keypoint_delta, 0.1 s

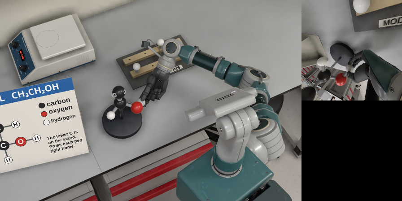R -49 1448 977, -45 5 -89, -14 98 13, 19, tips 14 30 124, 25 65 125, 5 64 125, -10 43 56, -22 42 51. Camera 1528, -1 83 56, 100 1 0

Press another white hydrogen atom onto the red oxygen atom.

R500503508496514501500486498t506531487i497483494m501485493r500500500l500500500
